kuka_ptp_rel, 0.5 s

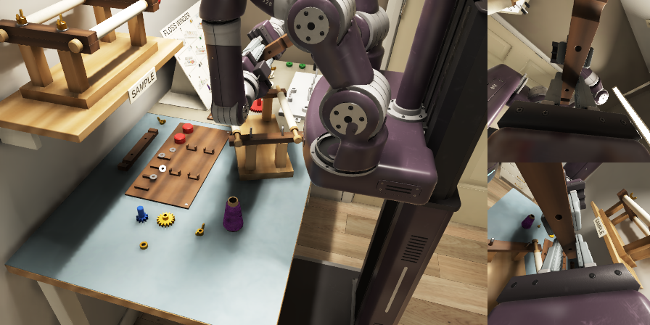R joints 28 21 20 139 -102 -76 124, 320 -87 287, 28 93 -24, 59 3 81, 27. L joints -10 31 24 130 -85 -96 -60, 282 -75 313, -8 -99 10, 58 4 81, 27. Torso joints 728. Base. Camera 101 801 700, 19 -76 -63, -97 -26 1

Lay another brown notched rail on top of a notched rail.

R: PTP_REL {A1 -0.15, A2 0.02, A3 0.06, A4 -0.01, A5 0.21, A6 -0.06, A7 -0.23}
R: GRIP(0.0)
L: PTP_REL {A1 3.28, A2 0.35, A3 0.52, A4 -0.23, A5 -3.37, A6 0.35, A7 -0.55}
L: GRIP(45.0)
